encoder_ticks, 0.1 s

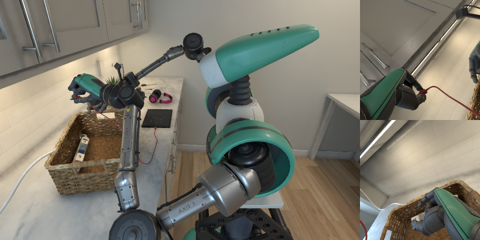R joints -28 143 18 100 49 23 153, 590 -117 1138, 2 91 -41, 99 -8 -13, 21, tips 15 21 125, 15 72 126, 6 44 75, -10 41 66, -21 39 60. L joints 73 32 -46 122 13 -68 34, 563 29 1254, 83 -8 -55, -48 41 -78, 0, tips 15 -37 124, 16 -53 126, 7 -45 63, -10 -43 56, -22 -42 51. Torso joints 258. Base. Camera 182 604 1494, 7 -88 -47, -100 -8 1
1729,3673,2257,3181,2603,2307,3787,21,15,21,125,15,72,126,6,44,75,-10,41,66,-21,39,60,2876,2414,1524,3437,2196,1276,2434,0,15,-37,124,16,-53,126,7,-45,63,-10,-43,56,-22,-42,51,258,0,0,2048

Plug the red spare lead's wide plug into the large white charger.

1672,3675,2292,3146,2625,2341,3851,21,15,21,125,15,72,126,6,44,75,-10,41,66,-20,39,60,2818,2370,1501,3416,2025,1281,2537,0,19,-59,115,21,-30,115,7,-45,63,-10,-42,56,-21,-42,51,257,0,0,2048
